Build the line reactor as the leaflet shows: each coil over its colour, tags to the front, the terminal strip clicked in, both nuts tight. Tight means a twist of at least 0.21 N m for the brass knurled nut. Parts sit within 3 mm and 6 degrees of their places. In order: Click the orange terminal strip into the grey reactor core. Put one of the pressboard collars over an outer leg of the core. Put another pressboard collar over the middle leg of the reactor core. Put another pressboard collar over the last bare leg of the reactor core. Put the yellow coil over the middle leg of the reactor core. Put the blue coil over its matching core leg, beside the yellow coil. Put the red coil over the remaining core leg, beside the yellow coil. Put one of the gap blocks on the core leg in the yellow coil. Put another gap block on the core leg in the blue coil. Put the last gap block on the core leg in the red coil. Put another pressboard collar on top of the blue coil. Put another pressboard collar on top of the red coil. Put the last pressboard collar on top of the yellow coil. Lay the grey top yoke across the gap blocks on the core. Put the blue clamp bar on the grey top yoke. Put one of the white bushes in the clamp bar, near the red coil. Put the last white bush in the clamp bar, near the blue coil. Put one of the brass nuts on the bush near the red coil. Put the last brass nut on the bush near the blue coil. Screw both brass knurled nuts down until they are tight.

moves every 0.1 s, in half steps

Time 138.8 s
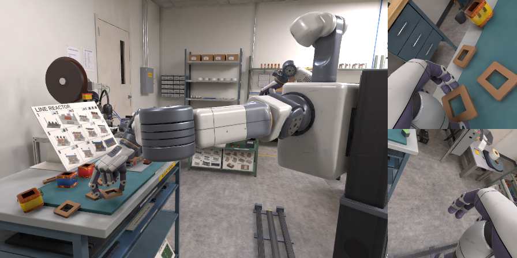C510 R600522583500600501434499575066t515506625i524587626m506587626r491540566l479539560e689511554 L440575421499600501577500563050t515489624i524424626m507423625r490459560l478459555e488521359

L522474615500542500500
L522476618500544500500
L522476618500542500500
L525478617500544500500
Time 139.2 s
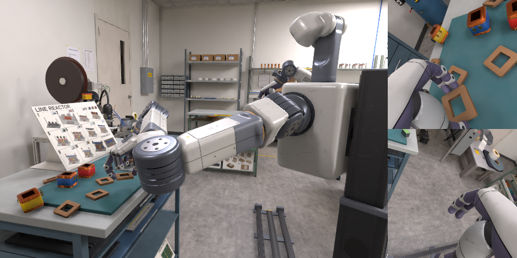C510 R599522583500600501434499575066t515506625i524587626m506587626r491540566l479539560e689511554 L444570444500600501592500539050t515489624i524424626m507423625r490459560l478459555e482540373

L523478616500542500500
L522478615500544500500
L523476616500544500500e480516589
L523476616500544500500
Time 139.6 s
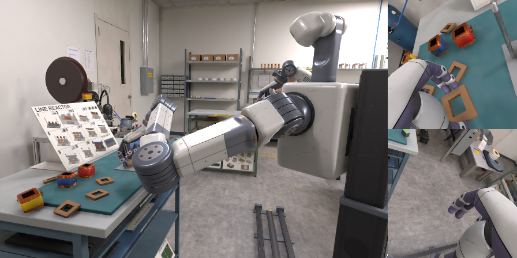C510 R599522583500600501434499575066t515506625i524587626m506587626r491540566l479539560e689511554 L448565466500600500599500511050t515489624i524424626m507423625r490459560l478459555e478546391

L522476615502542501500
L519478615502542501500t501493500r500499499l500500499
L513478615502536501500
L505476616500524500500
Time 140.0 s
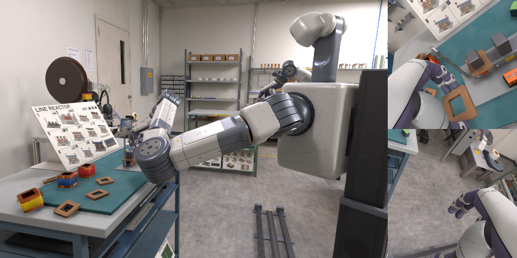C510 R599522583500600501434499575066t515506625i524587626m506587626r491540566l479539560e689511554 L451561488500600500599500484050t515489625i524424626m507423625r490458559l478459554e476547408

L487476614501512498500
L466478606
L442486596e506470588
L426500581e508470573
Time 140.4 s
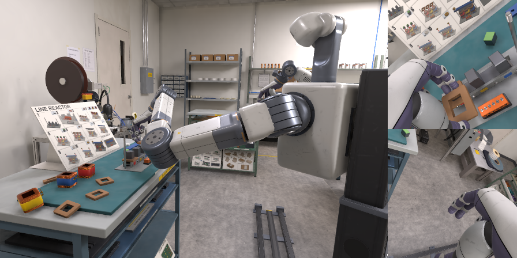C510 R599522584500600501434499575066t515506625i524587626m506587626r491540566l479539560e689511554 L446557509501600500598499478050t515489625i524423626m507423625r490458559l478459554e477543428

L432520560e509482550
L454540534
L477540514
L490526502
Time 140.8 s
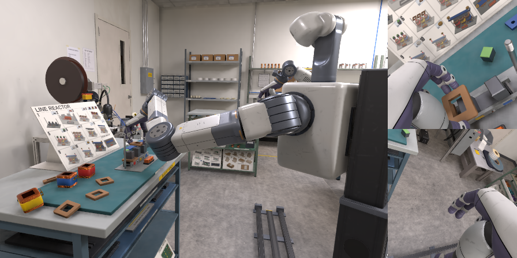C510 R599522584500600501434499575066t515506625i524587626m506587626r491540566l479539560e689511554 L436562517501600500598499478050t515489625i524423626m507423625r490458559l478459554e478542435

hold
L498502499500500503500
hold
hold
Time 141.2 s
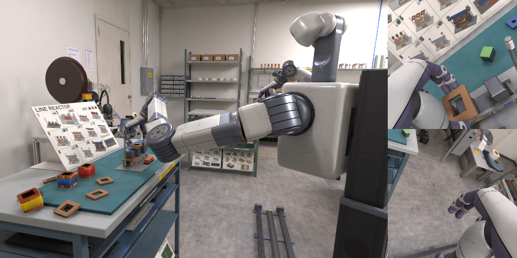C510 R599522583500600501434499575066t515506625i524587626m506587626r491540566l479539560e689511554 L435563518500600500598500478050t515489625i524423626m507423625r490458559l478459554e478542435

hold
L500500500501500498500
L499502502
L497504503503498497500
L497504503503498497500
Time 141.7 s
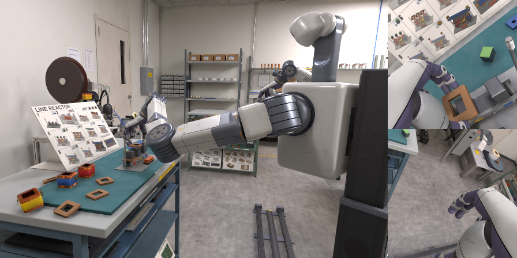C510 R599522583500600501434499575066t515506625i524587626m506587626r491540566l479539560e689511554 L435563518501600501598500479050t515489625i524423626m507423625r490458559l478459554e478542435

L496502502
L499502502501500498500
L499504502
L500506500
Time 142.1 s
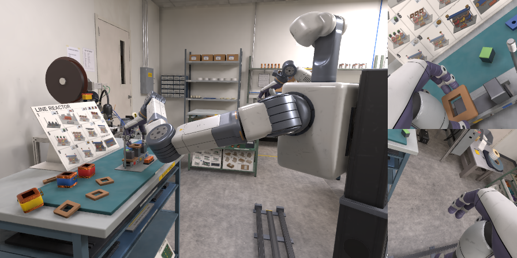C510 R599522583500600501434499575066t515506625i524587626m506587626r491540566l479539560e689511554 L435564518502600502598499479050t515489625i524423626m507423625r490458559l478459554e478543435

L500510500
L500512500
L500512500
L500512500
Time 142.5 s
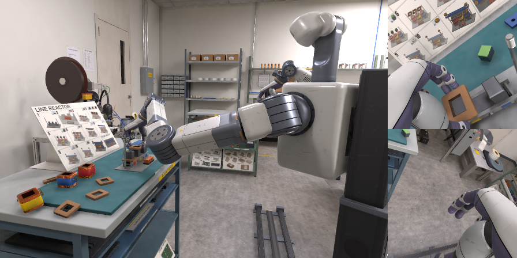C510 R599522583500600501434499575066t515506625i524587626m506587626r491540566l479539560e689511554 L435566518502600502598499479050t515489625i524423626m507423625r490458559l478459554e479544435

L500512500
L500512500
L500512500
L500512500
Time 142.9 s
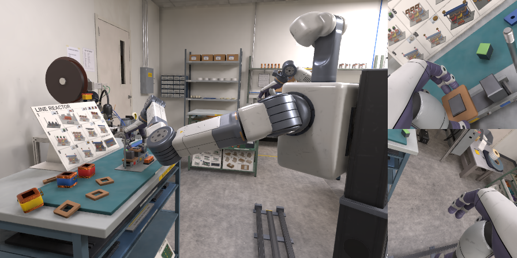C510 R599522583500600501434499575066t515506625i524587626m506587626r491540566l479539560e689511554 L435568518502600502598499479050t515489625i524423626m507423625r490458559l478459554e479545435

L500512500
L500512500
L500512500
L500512500
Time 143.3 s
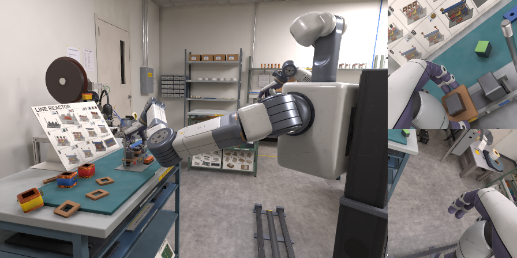C510 R599522583500600501434499575066t515506625i524587626m506587626r491540566l479539560e689511554 L435571518502600502598499479050t515489625i524423626m507423625r490458559l478459554e479546434

L500512500
L500512500
L500514500
L500514500
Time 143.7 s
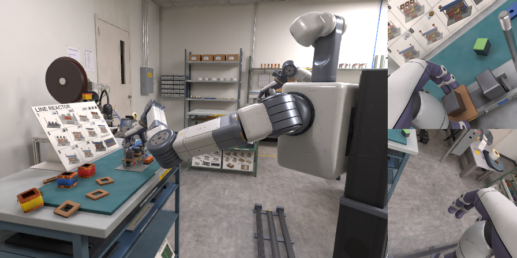C510 R599522583500600501434499575066t515506625i524587626m506587626r491540566l479539560e689511554 L435573518502600502598499479050t515489625i524423626m507423625r490458559l478459554e480547434

L500512500
L500512500
hold
L500506500
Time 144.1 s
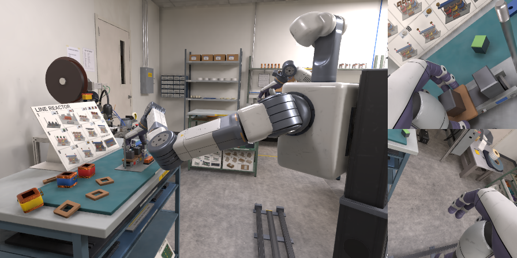C510 R599522583500600501434499575066t515506625i524587626m506587626r491540566l479539560e689511554 L435575518502600502598499479050t515489625i524423626m507423625r490458559l478459554e480548434

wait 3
Lt500497500i500502500m500501500
Lt501500500i500501500m500501500
Lt500502500i500498500m500498500
Lt500504500i500495500m500496500
Lt500507500i500488500m500490500r500501502l500500501
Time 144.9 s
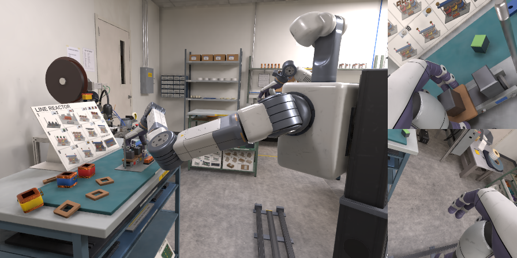C510 R599522583500600501434499575066t515506625i524587626m506587626r491540566l479539560e689511554 L435576518502600502598499479055t515491625i524421626m507421625r490458559l478459554e480548434

Lt500505500i500491500r500500502l500500502
Lt500501500r500500502
Lr500500502l500500502
Lt500498500
Li500501500r499500502l500500502
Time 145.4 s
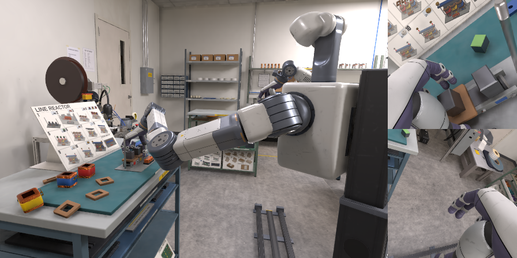C510 R599522583500600501434499575066t515506625i524587626m506587626r491540566l479539560e689511554 L435576518502600502598499479067t515494625i524412626m507413625r490459563l478460557e480548434

L500484500r499500502
L501456498r500500502
L501422498503502500500l501500501
L501398496506504500500r500501501e483454501
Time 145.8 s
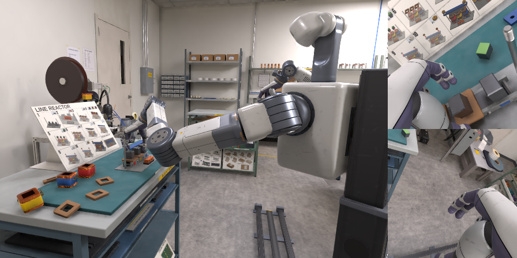C510 R599522584500600501434499575066t515506625i524587626m506587626r491540566l479539560e689511554 L435566518502600503598499478066t515494625i524413626m507413625r490459565l478460558e479545434

L496386483507504501500r500501501l500501501
L491388462507504501500r500501501l500501501
L487410436507506501500
L481446406507506501500
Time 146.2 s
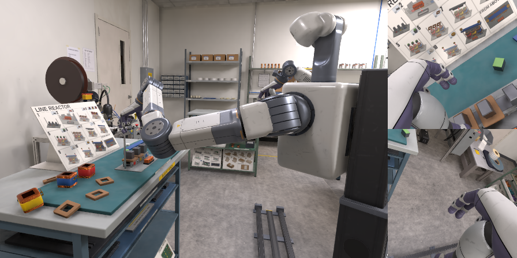C510 R599522584500600501434499575066t515506625i524587626m506587626r491540566l479539560e689511554 L433547510501600508597501475066t515494625i524413626m507413625r490460566l478461559e475538430

L477482387506504500500
L475510380506504500500
L474524381506504500500
L475532383507504501500e510508362
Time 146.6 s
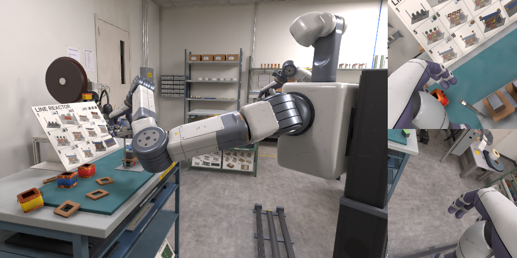C510 R599522583500600501434499575066t515506625i524587626m506587626r491540566l479539560e689511554 L429548487501599512596503473066t515494625i524413626m507413625r490460566l478461559e474540407

L475532383508504499500
L477532381507506501500
L475532380506506500500
L475534380506504500500
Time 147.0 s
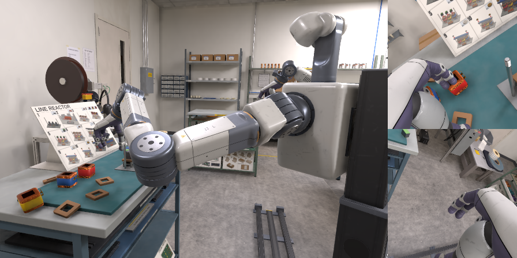C510 R599522583500600501434499575066t515506625i524587626m506587626r491540566l479539560e689511554 L424555462501598518595505469066t515494625i524413626m507413625r490460566l478461559e481536374

L477534381507504498500
L477532384508504499500
L477530384507506501500e559326400
L477530384507506501500e557322435
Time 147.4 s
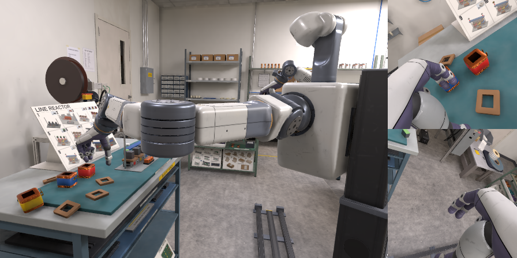C510 R599522583500600501434499575066t515506625i524587626m506587626r491540566l479539560e689511554 L420561443502598521594506466066t515494625i524413626m507413625r490460566l478461559e489516357

L475530380508504499500
L474532378508504499500
L472534380507502501500
L473536383507502501500
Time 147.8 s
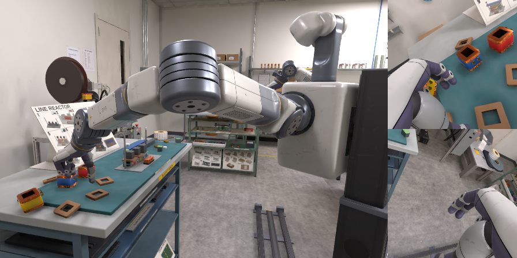C510 R599522584500600501434499575066t515506625i524587626m506587626r491540566l479539560e690511554 L416567420502597526593508465066t515494625i524413626m507413625r490460566l478461559e498496351

L479538396506502500500
L485538420506504500500
L491530452
L494518479
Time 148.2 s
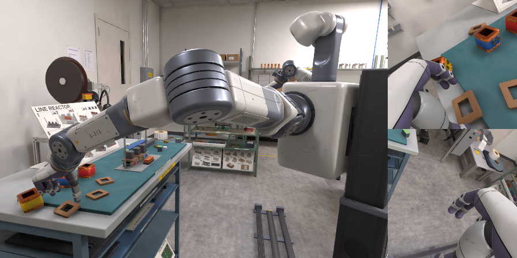C510 R599522583500600501434499575066t515506625i524587626m506587626r491540566l479539560e690511554 L413573406502596529593509463066t515494625i524413626m507413625r490460566l478461559e501499347

hold
hold
hold
hold
L495516503498502496500
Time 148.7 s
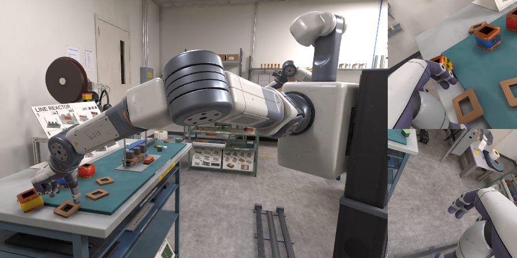C510 R599522583500600501434499575066t515506625i524587626m506587626r491540566l479539560e690511554 L413574406502596529593509463066t515494625i524413626m507413625r490460566l478461559e501500347

L491532508498504493500
L489544509
L493544505498502496500
L499538502
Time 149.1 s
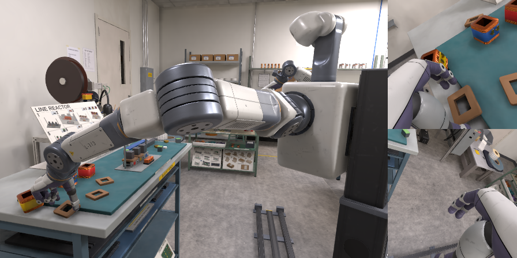C510 R599522584500600501434499575066t515506625i524587626m506587626r491540566l479539560e690511554 L411581407506596528592505461066t515494625i524413626m507413625r490460566l478461559e498505349

L502528501
L500514500
hold
hold
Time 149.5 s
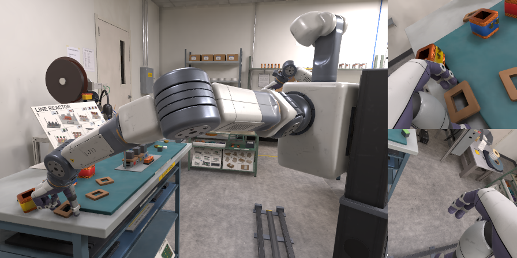C510 R600522584500600501434499575066t515506625i524587626m506587626r491540566l479539560e690511554 L411584407506596528592505461066t515494625i524413626m507413625r490460566l478461559e497506350

hold
Lt500490500i499511500m500512500
hold
Lt500501500i499502500m499500500
Lt500496499i500499499m500501499r500500499l501500499
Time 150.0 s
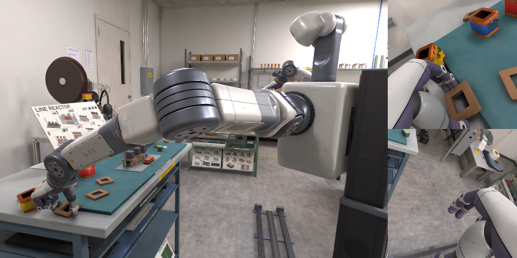C510 R599522584500600501434499575066t515506625i524587626m506587626r491540566l479539560e690511554 L411584407507596528592505461053t515488625i523420626m506421625r490460566l478461559e497506350

Li500500499r500500497l501500497
Li500502500
Lt500495500i500503500m500504500r500500497l500500498
Lr500500497l500500498
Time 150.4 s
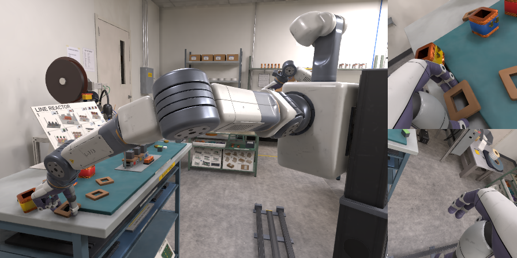C510 R599522583500600501434499575066t515506625i524587626m506587626r491540566l479539560e690511554 L411584407507596528592505461051t515486624i524419625m507420625r490460563l479461556e497506350

Li500503500
Lr500499498l500499498
hold
L500494500
L500476500
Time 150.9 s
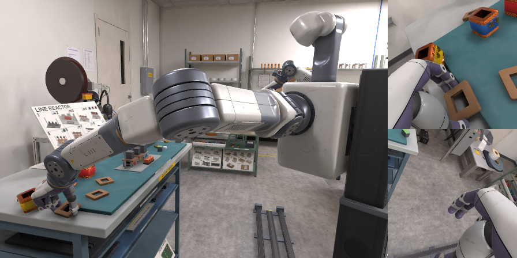C510 R599522583500600501434499575066t515506625i524587626m506587626r491540566l479539560e690511554 L411584407507596528592505461051t515486624i524420625m507421625r490459560l478460554e497506350

L500450503499500502500
L503420508497498503500
L505400518496496502500
L509392538494496500500
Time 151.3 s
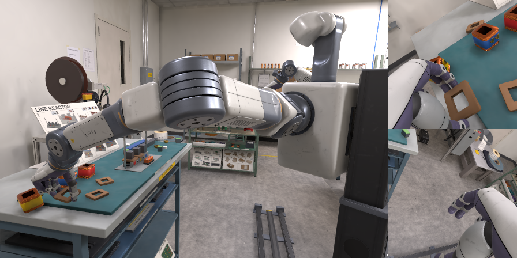C510 R599522583500600501434499575066t515506625i524587626m506587626r491540566l479539560e690511554 L412571409505596526592505462051t515486624i524420625m507421625r490459560l478459554e500501348

L514398557494496500500
L518416580494496500500
L522436596494496500500
L524456609494498500500
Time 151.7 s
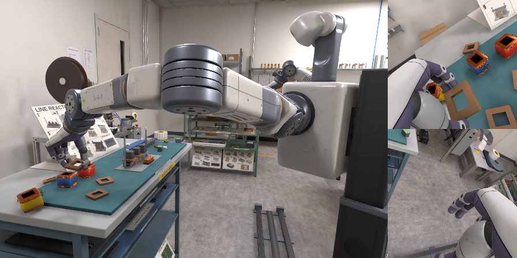C510 R599522583500600501434499575066t515506625i524587626m506587626r491540566l479539560e690511554 L415554422504597522593504465051t515486624i524420625m507421625r490459560l478459554e498497350

L524468615496498502500
L524476609496498502500
L520480595496496502500
L520480589497496500500
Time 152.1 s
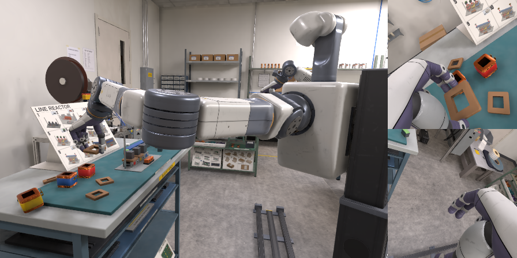C510 R599522584500600501434499575066t515506625i524587626m506587626r491540566l479539560e690511554 L419549443503598519594504466051t515486624i524420625m507421625r490459560l478459554e489516358

L522478599497496500500
L527474614494496500500
L528472623493496502500
L529472621493496502500e459522632
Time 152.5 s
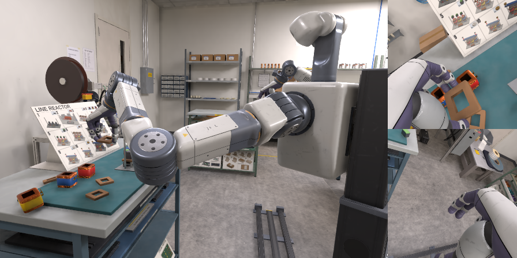C510 R599522583500600501434499575066t515506625i524587626m506587626r491540566l479539560e689511554 L423544463503599517595503469051t515486624i524420625m507421625r490459560l478459554e478537381

L529472619493498502500e468506624
L529474616493498502500t501494500r500499499e475496625
L527474617493498502500
L527476617494496500500
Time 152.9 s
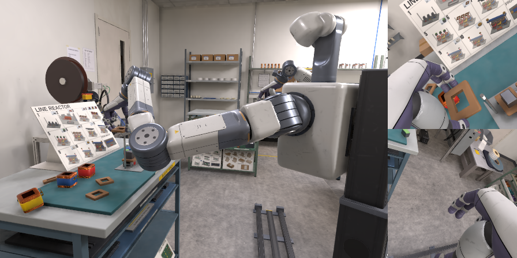C510 R599522583500600501434499575066t515506625i524587626m506587626r491540566l479539560e689511554 L429539485501599512596502471051t516486625i524420625m507421625r490458559l478459554e473537405

L526474616496496502500
L527476617496496502500
L527476614495496503500
L529486616494496500500
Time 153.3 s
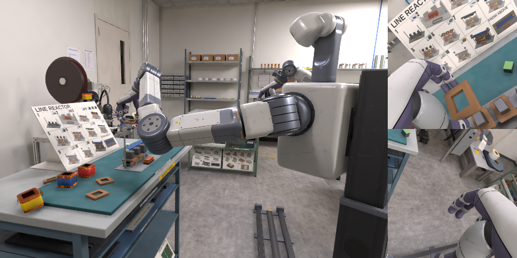C510 R599522583500600501434499575066t515506625i524587626m506587626r491540566l479539560e689511554 L433535507501600509596502473050t516486625i524420625m507421625r490458559l478460554e474532428

L527502617494496500500
L524532606494496500500
L520564587495496503500
L514594557495496503500e522528535
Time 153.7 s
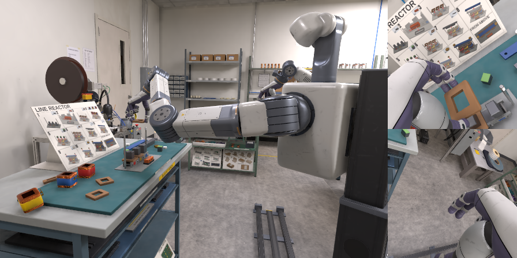C510 R600522584500600501434499575066t515506625i524587626m506587626r491540566l479539560e689511554 L438539527500600504597501476050t516486625i524420625m507421625r490458559l478460554e480529447

L508610531496496502500
L501606511497498500500
L500590503497498500500
L500562500
